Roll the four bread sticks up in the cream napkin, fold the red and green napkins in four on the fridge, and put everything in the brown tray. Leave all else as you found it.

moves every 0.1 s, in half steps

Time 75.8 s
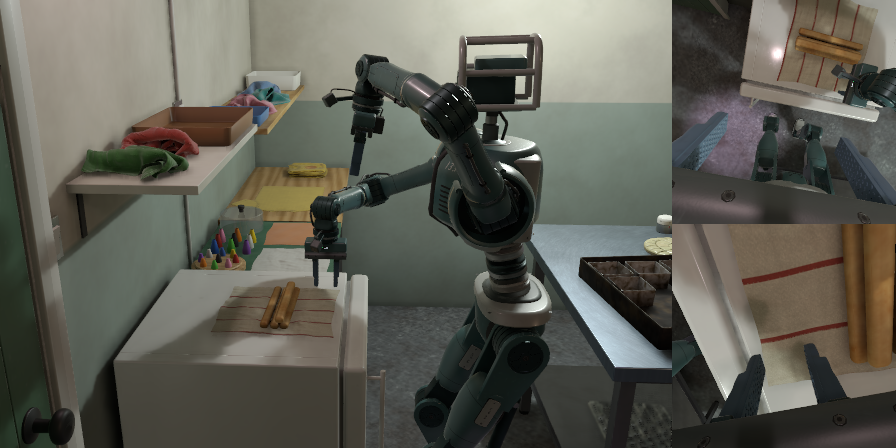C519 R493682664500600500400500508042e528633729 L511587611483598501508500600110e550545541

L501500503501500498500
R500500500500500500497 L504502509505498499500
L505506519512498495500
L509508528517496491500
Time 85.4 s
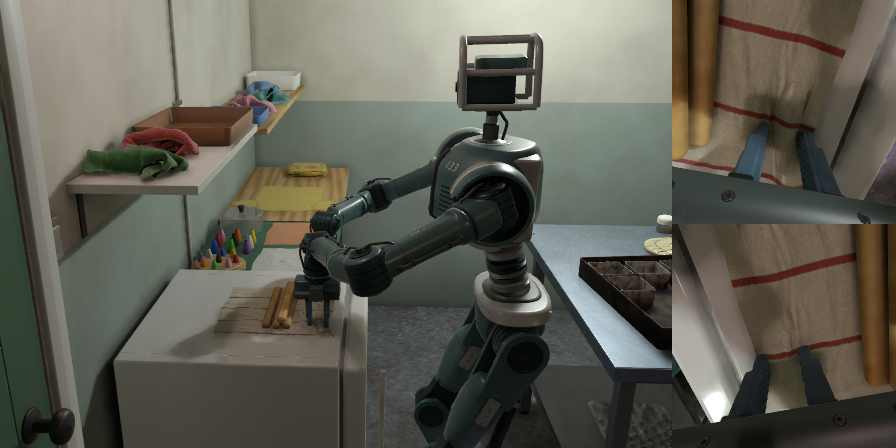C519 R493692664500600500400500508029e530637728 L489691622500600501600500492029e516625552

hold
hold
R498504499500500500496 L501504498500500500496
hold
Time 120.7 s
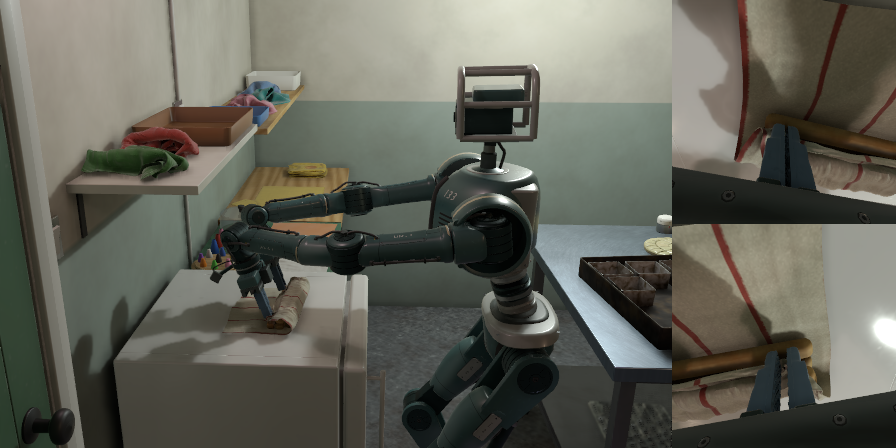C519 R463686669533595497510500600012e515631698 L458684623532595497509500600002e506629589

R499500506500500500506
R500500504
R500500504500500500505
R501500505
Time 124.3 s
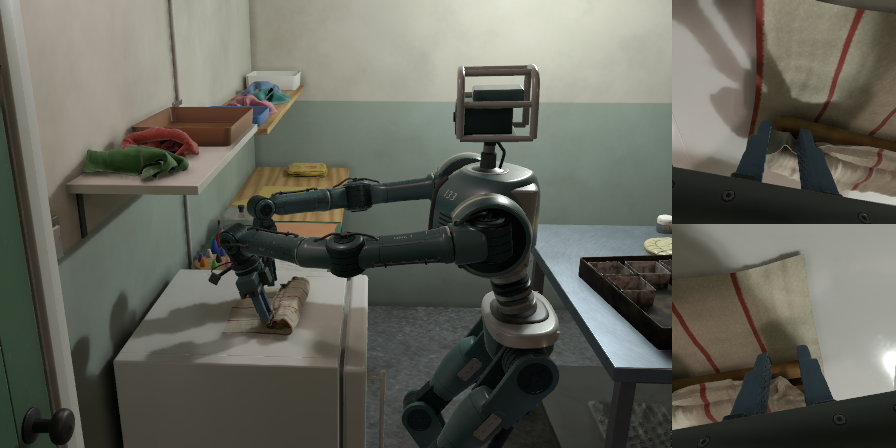C519 R456683672512599498509501600027e516631707 L458684620532595497509500600027e506629586

L492504498502500508500
L487506499501500510500
L483504502501500510503
L481504501500500512500
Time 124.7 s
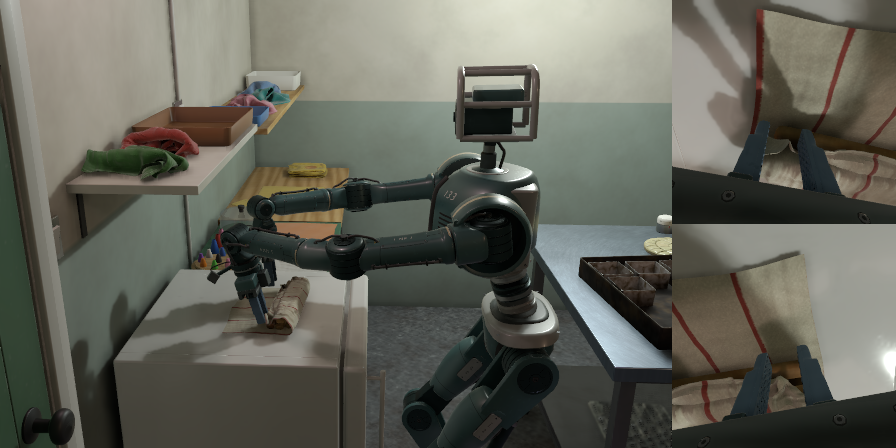C519 R456683672512599498509501600027e516631707 L455685620525597498509499600030e506629583

L481500501500500512497
L483492502501500514500
L486484501503500515500
L488484500502500513500e501488475
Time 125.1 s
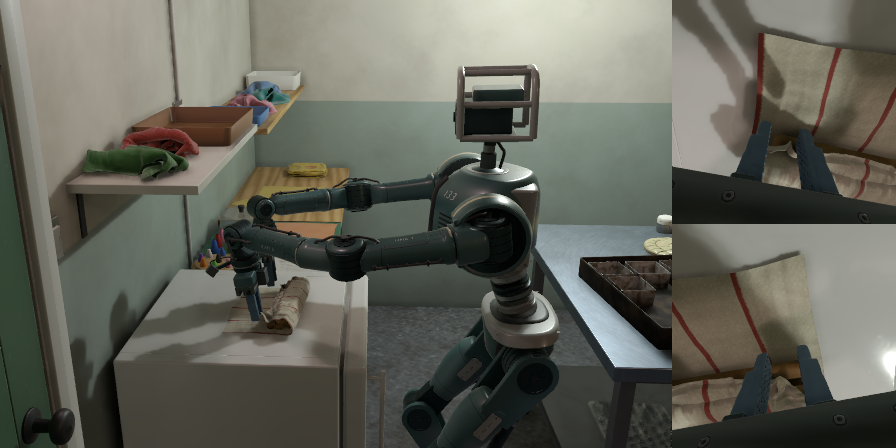C519 R456683672512599498509501600027e516631707 L451683620515599499509499600027e506629580

L493488500500500507500e497484489
Re499492502 L495492501500500504500e499492495
L497498501502500501503
hold
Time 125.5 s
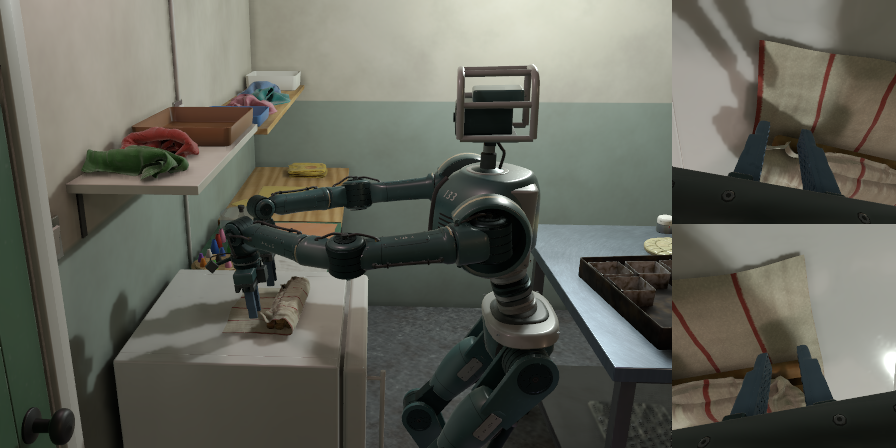C519 R456683672512599498509501600027e516630708 L450682620512599500509499600030e506627578

L502502501500500500500
hold
hold
hold
R485502503501500505500 L485500503500500504500
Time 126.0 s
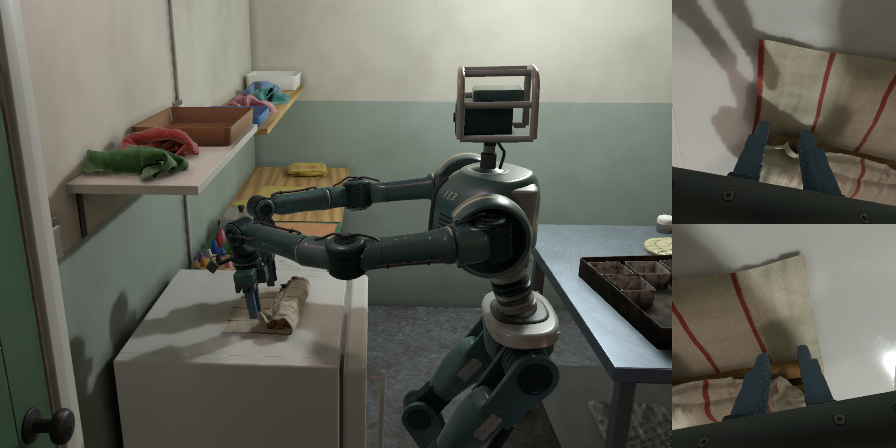C519 R456683672512599498509501600027e516630708 L451682621512599499509499600030e506627578

R467502501501500510500 L471502506500500512500
R453502500502500517500 L459504511502500517500
R446504501501498522500 L452506511501498522500
R448506502502498524500 L453506512502498524500
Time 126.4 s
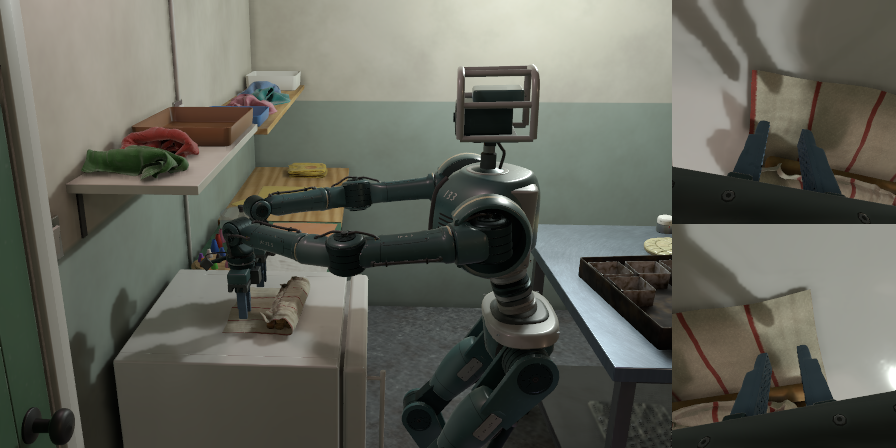C519 R447684672501600499509501600027e515629703 L443683622501600500509500600030e506627582

R452506502503498523500 L456508511503498523497
R462508501502498520500 L465510508502498520497
R470510499502500517500 L473512507502500517500
R477516500500500512500 L479516504500500512500
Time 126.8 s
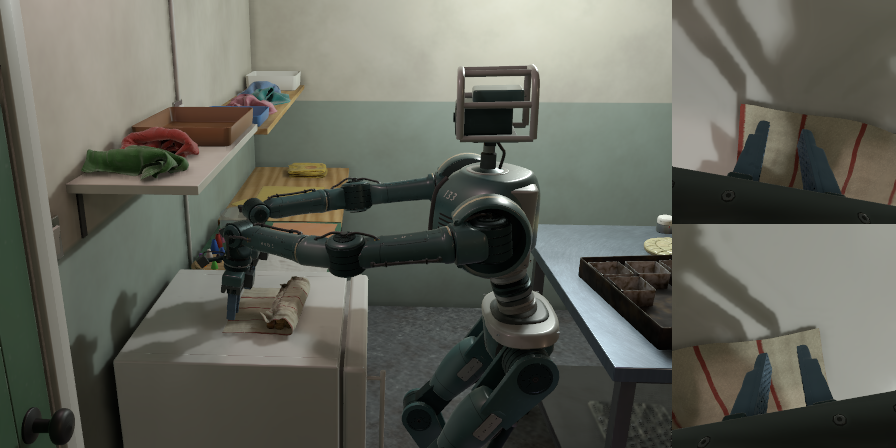C519 R439686673486599501508500600027e515630702 L435685624486599502508499600027e506628583

R482520499499500509500 L485520503500500507500
R488520500 L490518501501500505500
R493516500500500504500 L495516501500500504500
R497510498 L497512501
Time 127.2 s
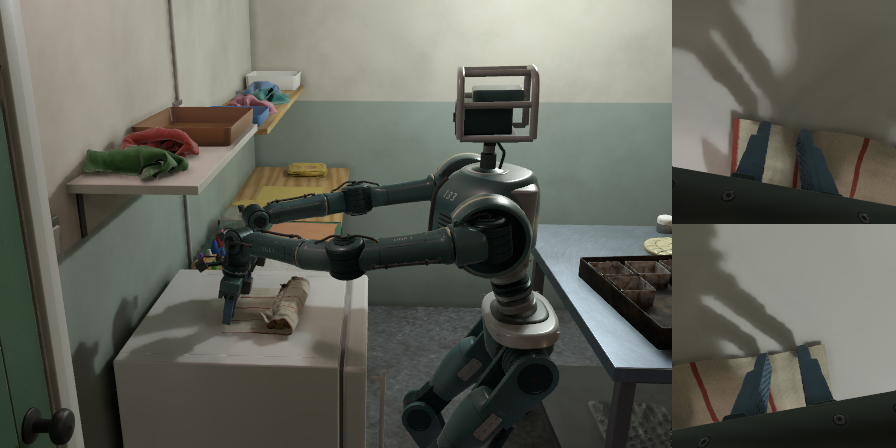C519 R436690673481598501508501600027e515632700 L432688625481598502508500600027e506630584

R500510500 L500512500
R500510500 L500510500
R501510498 L500508500
R501506498 L502504501
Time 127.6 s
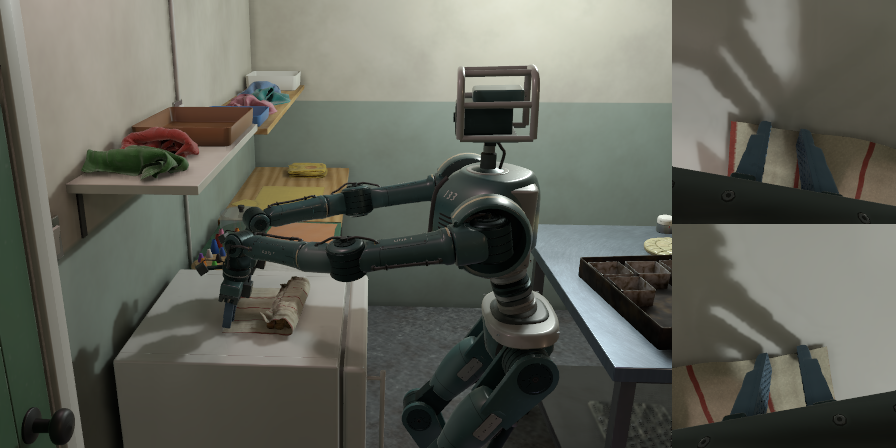C519 R436691673481598501508501600027e515632700 L432690625481598502508500600027e506631584

L500504500
hold
hold
R501508498500500500497 L500502500500500500497
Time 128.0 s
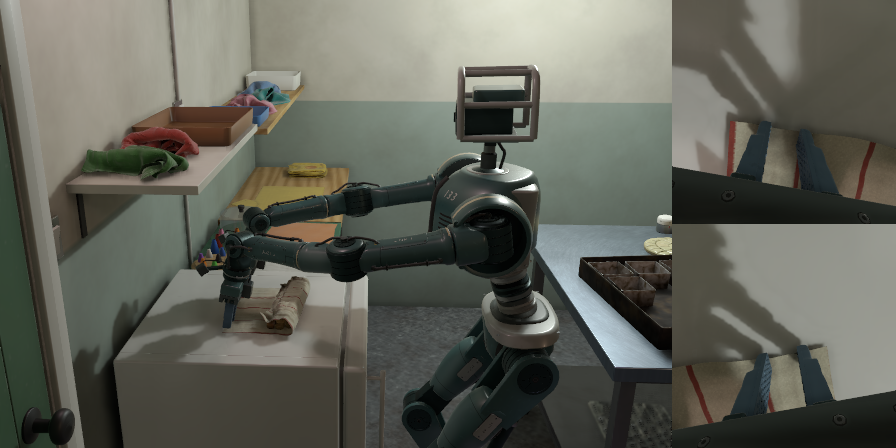C519 R436691673480598501508500600027e515632700 L432691625481598502508500600027e506631584

R501508498500500500494 L501502503500500500494
R499506497
R500506496499500497497 L500502504500500500497
hold
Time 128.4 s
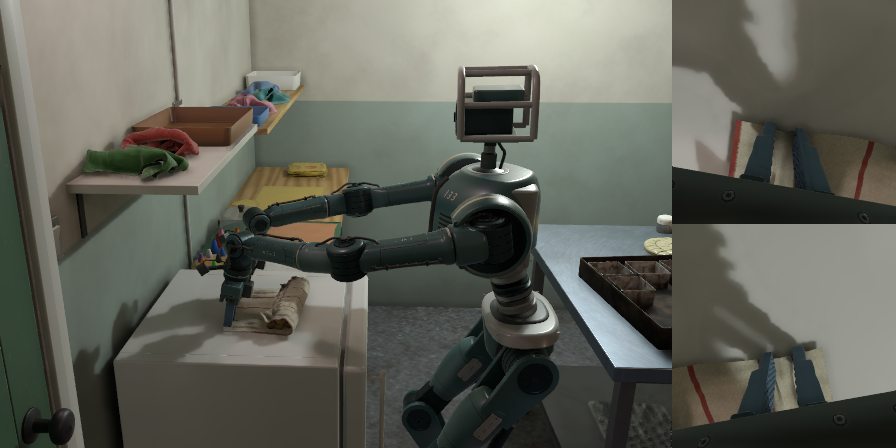C519 R436691672481598501508500600019e515632699 L433691625481598502508500600018e506631584

R499506497500500500497 L499502502500500500497
R499506497 L500502504
R500506496500500500496 L500502504500500500497
hold
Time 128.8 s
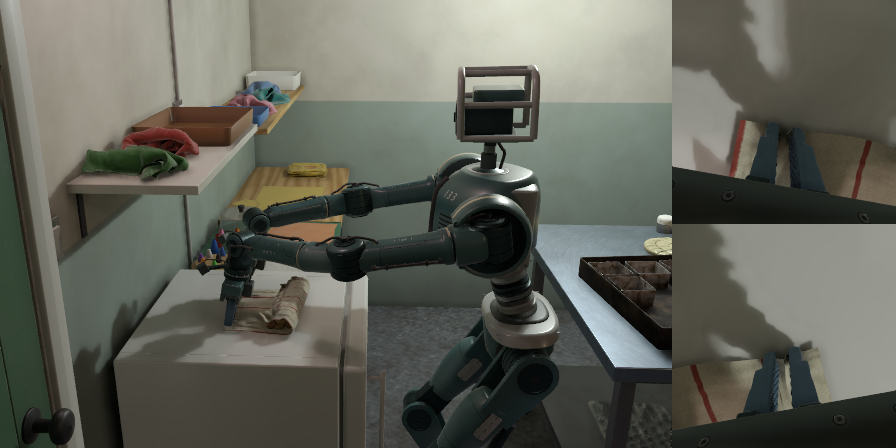C519 R435691672480598501508500600012e515632699 L433691626481598502508500600013e507631585

R501506498498500499497 L499502502500500500497
R501506498
R501506498501500498497 L501502503500500500497
R500506496 L501502503
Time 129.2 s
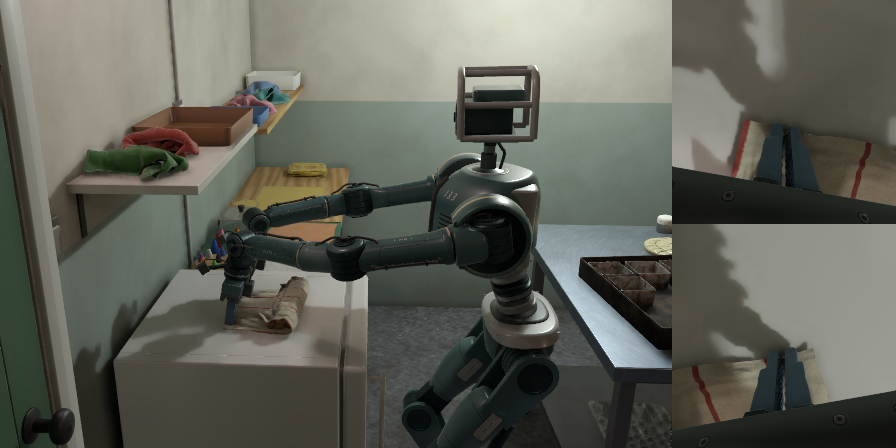C519 R436691671481598501507501600002e515632698 L433691627481598502508500600003e506631585

R500506500501502498504 L499502502
R500506500
R499506497500500500495 L499502502500500500495
L499502502
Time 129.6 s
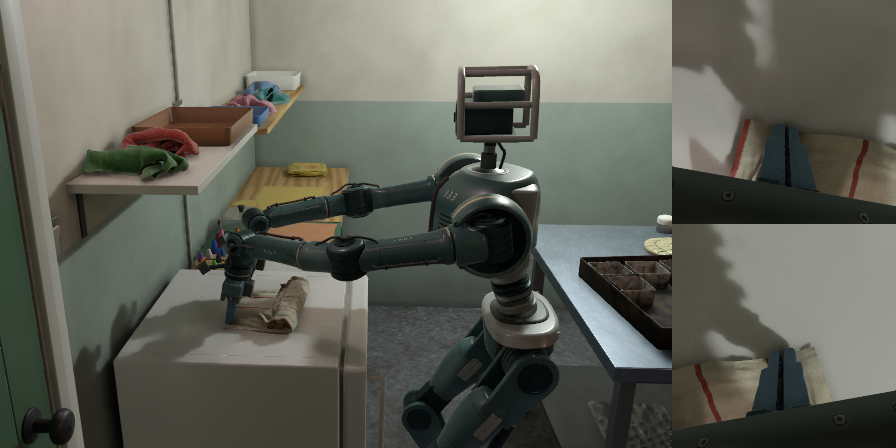C519 R435691670481598501508500600002e515632697 L433691627481598502508500600002e507631586

R499506497 L500502504
hold
hold
hold
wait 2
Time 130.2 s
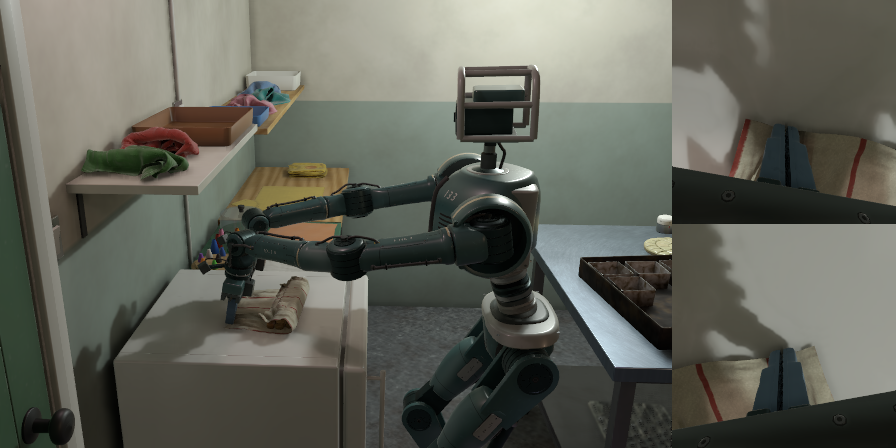C519 R435691670481598502508500600002e515632697 L433691628481598502508500600001e507631586

R504498500 L501496498502500501500
R510492499499502502500 L504490498
R513482498500502504500 L506480497501502503500
R517476498500502504500 L510472499501504505500e498484464
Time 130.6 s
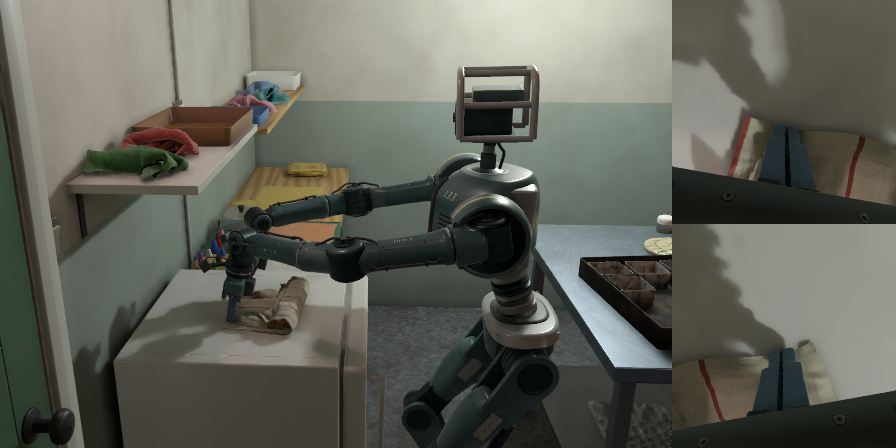C519 R437690670479598502509500600002e515632702 L434689627480598502508499600001e506631582

R517472498500502507500 L511472497500502507500
R517472498500502507500e505488542 L513474498500500507500
R514470499499500509500 L514472499501500510500
R514470499501500510500 L515470497501500510500
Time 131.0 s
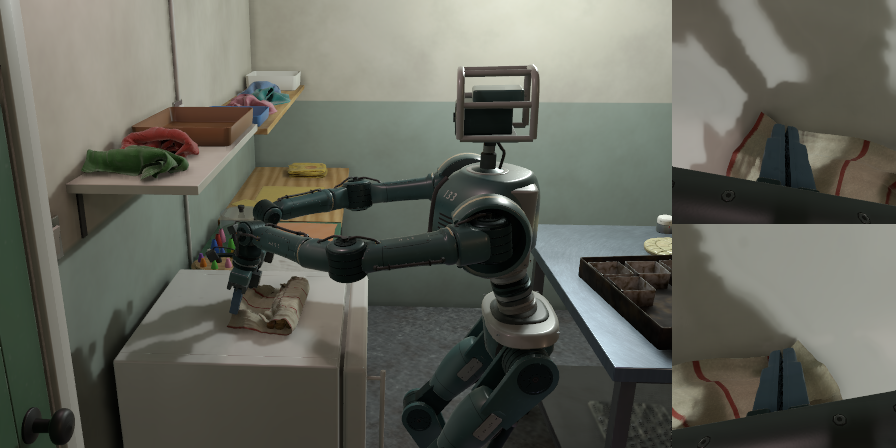C519 R440683669473596502510501600002e516630711 L436682627473596503509500600001e506628574

R517472498501500510500 L515472497501500510500
R517474498501500510500 L517474498502500508500
R516476500499500509500 L519476499502500508500
R519476499500500507500 L520476498501500510500
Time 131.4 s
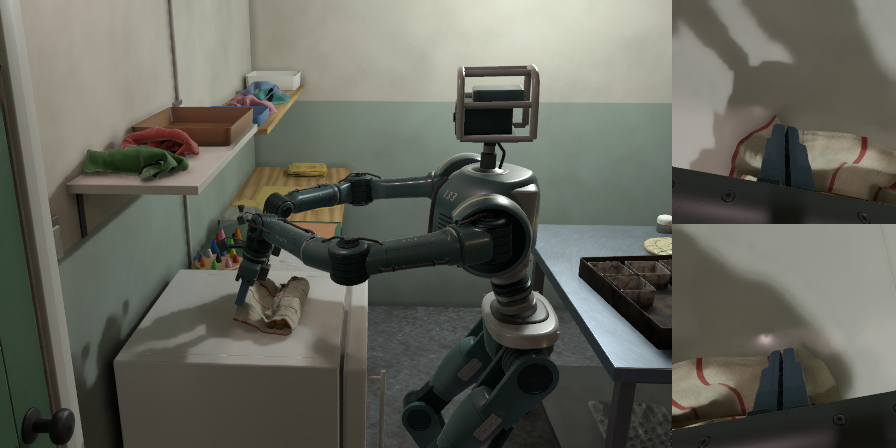C519 R444678669466594503510501600002e518629718 L440677626466594504509499600001e508626567

R522476499502500508500 L521476496499500509500
R524476498501500510500 L523476497499500509500
R524478498501500510500 L524480498501500510500
R524480498501500510500 L524482498502500508500
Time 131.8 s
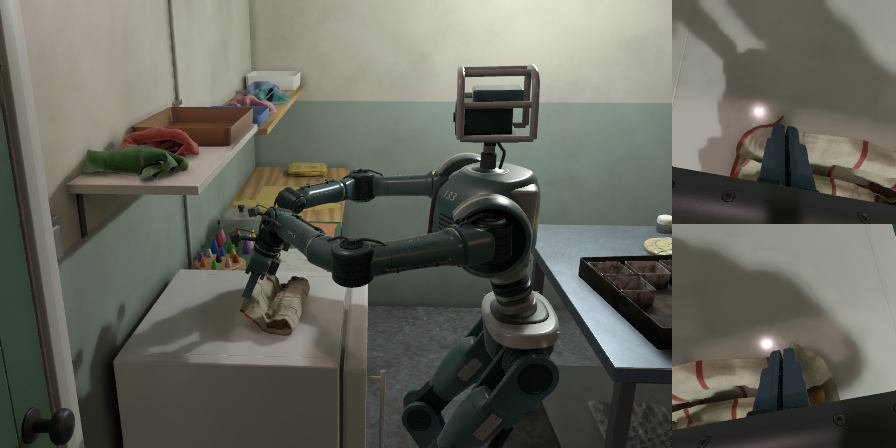C519 R449673669459591504510500600002e519628723 L445672626459591504509500600001e509624560

R525486496499500509500 L525486496502500508500
R527490497499500509500e507492520 L527488497501500510500
R529494498501500510500 L529494498501500510500e508492479
R530494497501500510500e507500516 L529496498501500510500
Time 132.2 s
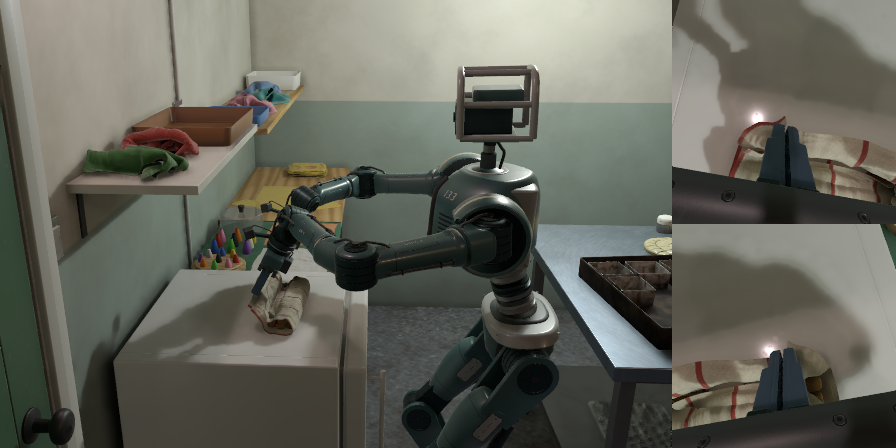C519 R455670668453588504510500600002e521626728 L451669625453588505509499600001e511623555

R530498497501500510500e509508519 L530498497501502510500
R530500497501500510500 L530500497499500509500
R529494498501500510500 L530494497501500510500
R532498498501500510500 L532498498501500510500e507496483
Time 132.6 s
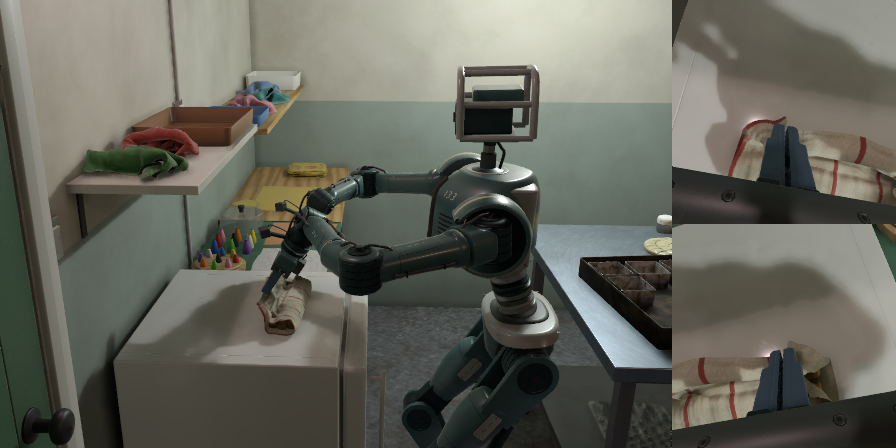C519 R461669667446584505510500600002e523627732 L457668625446584506510499600001e513624550

R530500497501500510500 L530500497501500510500
R527502497501500510500 L527500497500500512500
R527506497500500512500 L527506497500500512500
R527510497500500512500 L527512497500500512500
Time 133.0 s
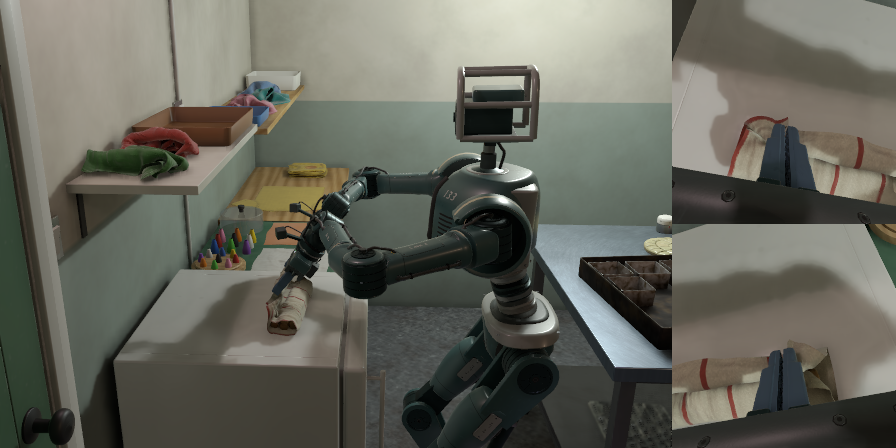C519 R467670667439579505509500600002e525629734 L464669624439579506510500600001e514625547

R526514499500500512500 L524516498501500510500
R524518498501500510500 L524518498501500510500
R518516497502500508500 L519516499501500510500
R513512498501502505500 L513512498
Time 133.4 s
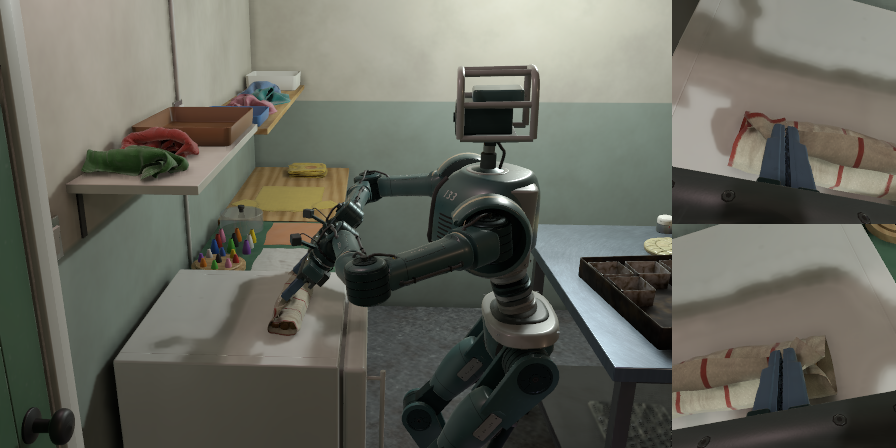C519 R472673666433574506509500600002e526632736 L469672624433574507510499600001e516628545

L505506499501500503500
R503502499499500502500
hold
hold
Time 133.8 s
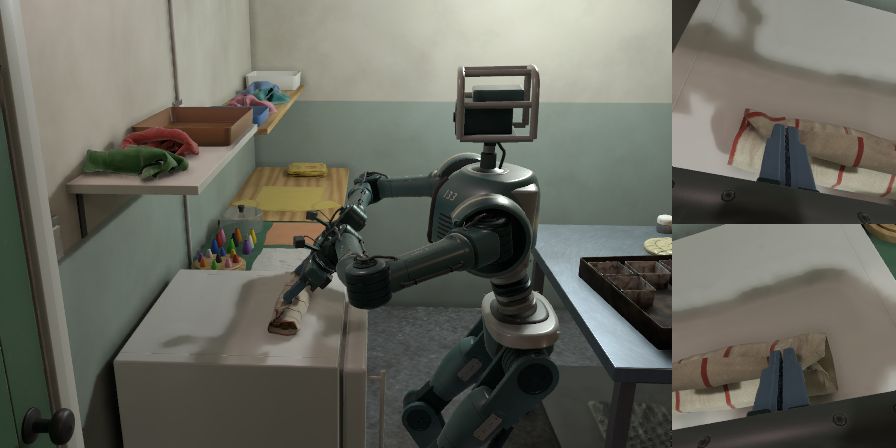C519 R473674666432573506510501600002e526633736 L469673624432573507510499600001e516629545

hold
R502502501 L504502500499500502500
R507506500501500503500 L507506500500500504500
R512508500500500507500 L512510500501500505500
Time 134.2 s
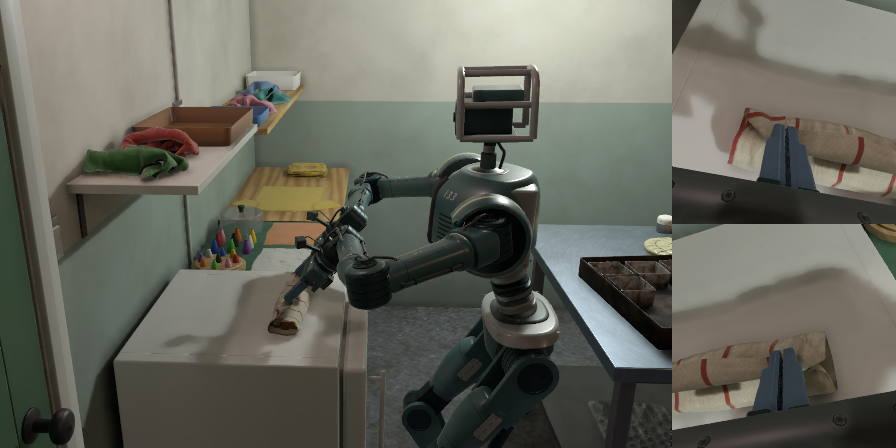C519 R474674666432573506510500600002e526633736 L470673624431572507510500600001e516629545

R513508498499500509500 L513510498500500507500
R514510499500500507500 L513510498500500507500
R514512499500500507500e501504498 L514510499502500508500
R513512498502500508500 L514512499502500508500
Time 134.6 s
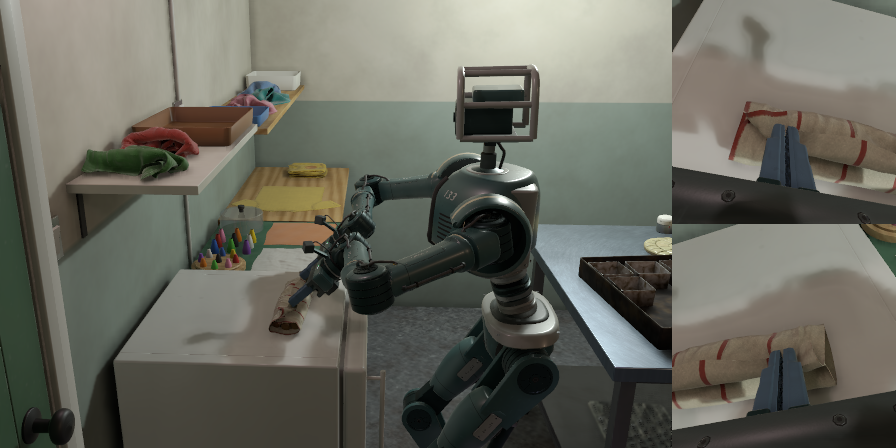C519 R477677666427568507510501600002e527635736 L473676623427568507509499600001e517632544

R513512498502500508500 L513512498500500507500
R513514498500500507500 L511512497499500509500
R513514498499500509500 L513514498499500509500e502510501
R513512498500500507500 L512514500500500507500e501508503
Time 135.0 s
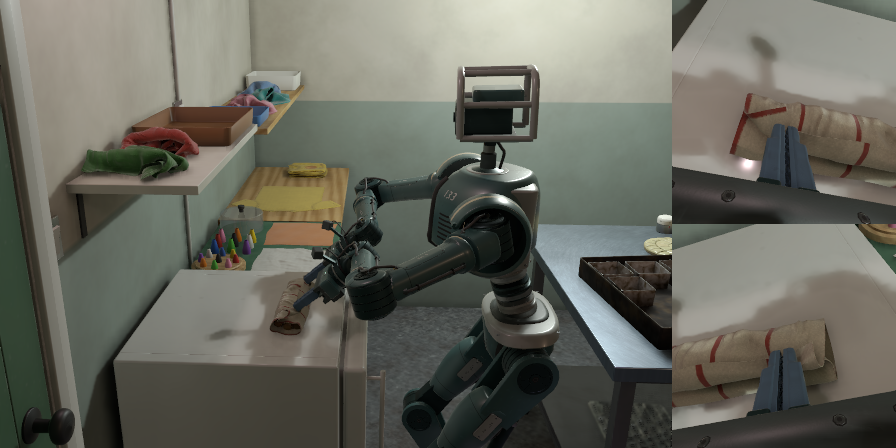C519 R479679666423563507510500600002e527638736 L476678623423563507509500600001e518634544

R513512498500500507500 L512514500500500507500e502510501
R512514500500500507500 L512514500502500508500
R510516499500500507500 L512514500500500507500
R507512500500500507500 L508512498501500505500
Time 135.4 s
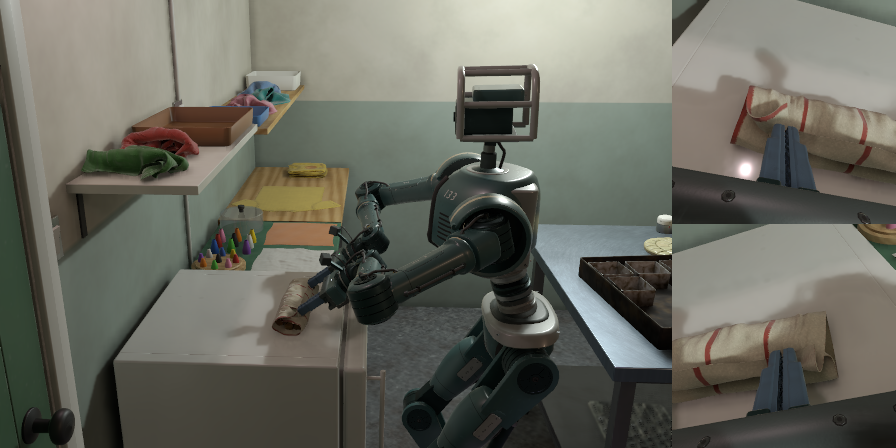C519 R482682666420559507509500600002e528640735 L478681623419559508509500600001e518637544

R505508499 L505508499501500503500
L503506499
hold
L500502500500500500500
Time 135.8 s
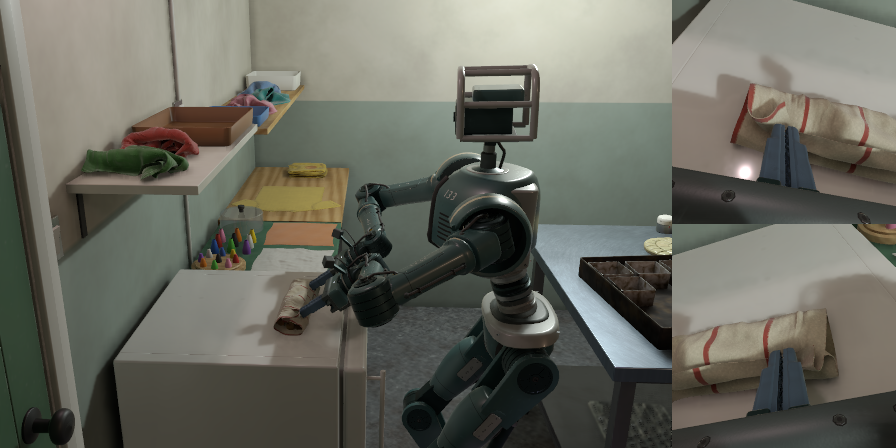C519 R483683665419558507509500600002e528641735 L479682623419557508509499600001e519638544

hold
hold
R503500499 L503502499499500502500
R506502501501500503500 L505502499
R509504501500500504500 L509504501501500503500
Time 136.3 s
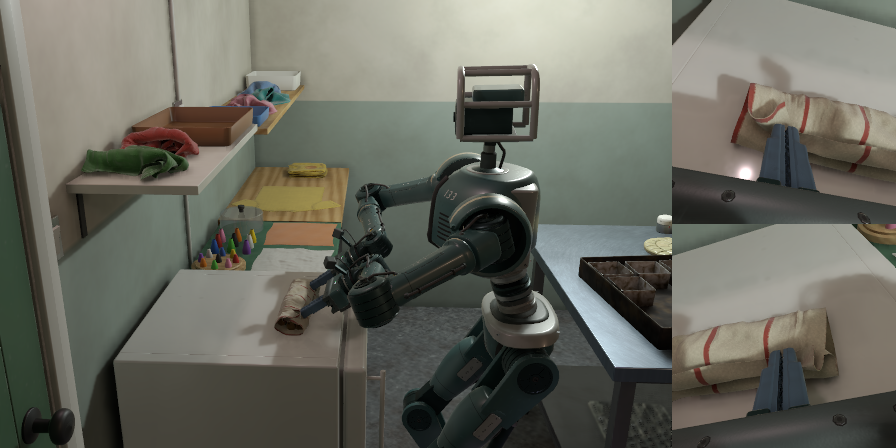C519 R483683665418557507509500600002e528642735 L479682623418557508510500600001e519638544

R510504499500502504500 L510506499501500505500
R510506499501502505500 L512506500
R510508499501500505500 L511508497500500504500
R510508499500500504500 L510510499500500504500
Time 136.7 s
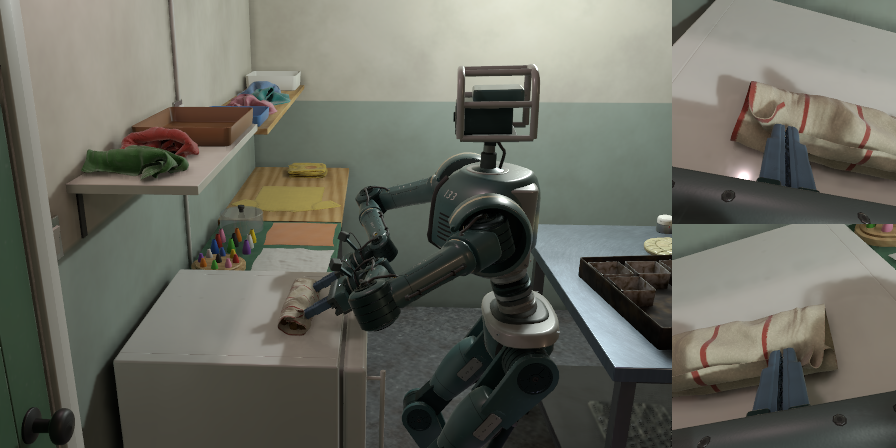C519 R485684665416553508510500600002e528644734 L482683622416553508510499600001e519640544

R507508500500500504500 L508512498501500503500
R507510500 L505512499501500503500
R504510500501500503500 L505512499501500503500
R503510499501500503500 L503514499499500502500
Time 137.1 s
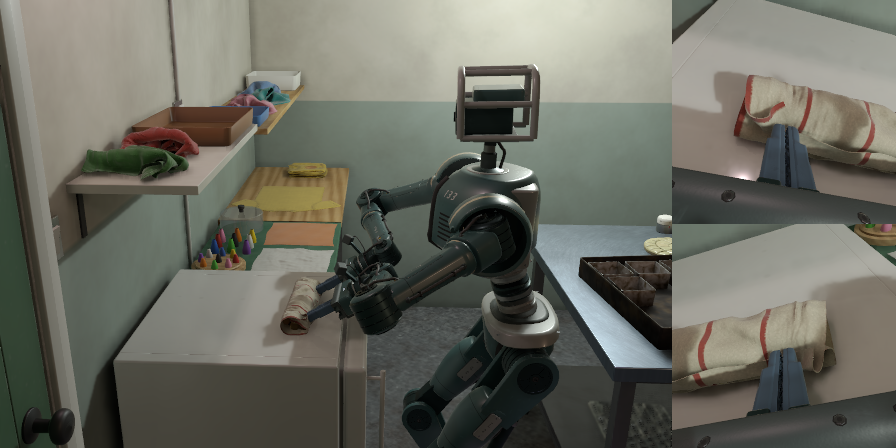C519 R487686665414551508510500600002e529646734 L483685622414551509510499600001e520642544

R502508501 L500510500499500502500
Re498498499 L500506500
R500502500
hold
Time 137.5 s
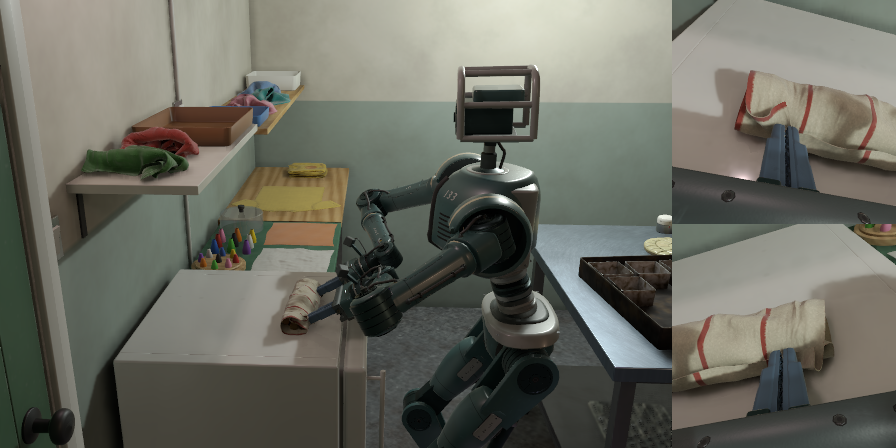C519 R488687665414550508510500600002e529646733 L484686622414550509510499600001e520643545

hold
R499500502500500500510 L498502496500500500510
R500500504499500502509 L499502495500500500509
R500500507 L498500492e500492496
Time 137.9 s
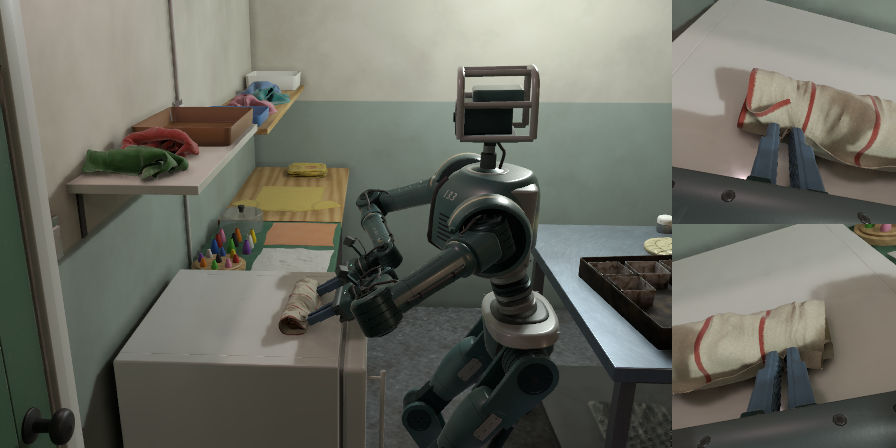C519 R487687665414550508510500600011e529646734 L484686622414550509510500600011e520643544

R500500507500500500507 L500500493500500500507
R500500507 L500500493
R501498505500500500514 L500498493500500500514
R501500505 L499498495
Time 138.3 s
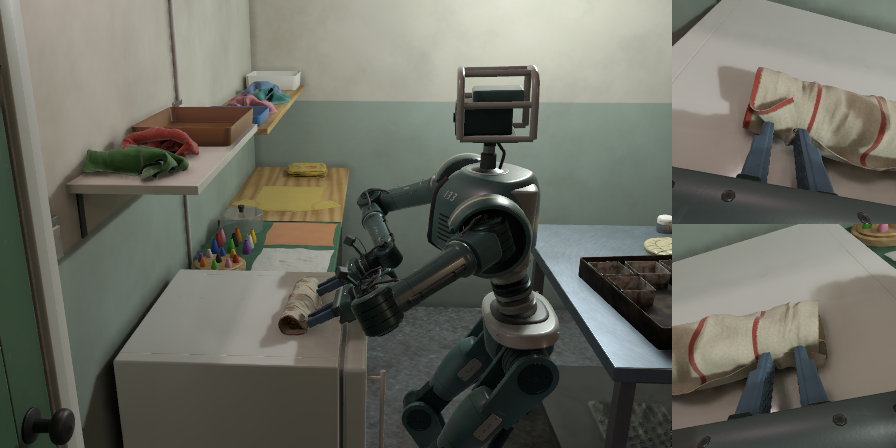C519 R488687667414550508510501600025e530646735 L484686620414550509510500600025e521642543

R501500505 L500498496
R504500505501500498500 L505500496499500497500
R510498503500500496503 L509498496500500496503
R515496502499500495500 L514496496500500496500
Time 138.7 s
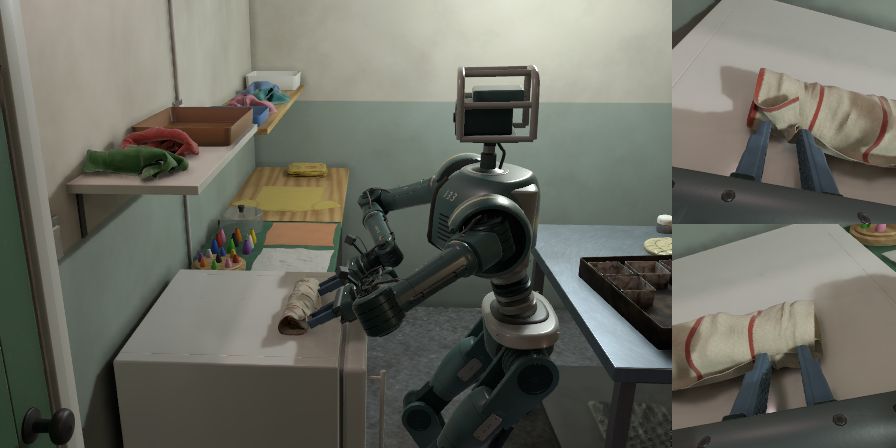C519 R489687668414551508510500600028e530645736 L484686619415551509510499600028e521642541

R521496500499500495500 L521496496499500495500
R523494500500500496500e497494501 L524494495499500495500
R522492499500500493504 L521494496500500493504
R514492499498500487500 L514492496500500488500
